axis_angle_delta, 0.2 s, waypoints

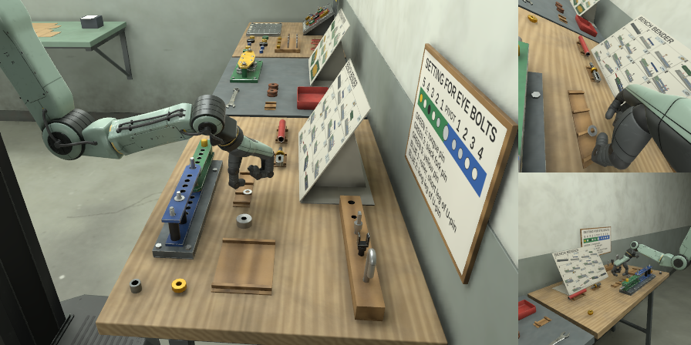R 621 76 44, 0 -1 -100, 71 71 0, 19, tips 22 30 129, 23 83 131, 8 53 90, -13 48 80. Base. Camera 750 -856 626, -10 86 -50, 99 11 -1

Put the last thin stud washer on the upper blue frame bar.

position: -0.4 0.4 -1.2; rotation: 0.85 0.53 -0.04 0.4; gripper: 1.9; thumb: 0.0 0.0 0.1; middle: 0.0 0.0 0.0; ring: 0.0 0.0 -0.1
base: 0.0 0.0 0.0
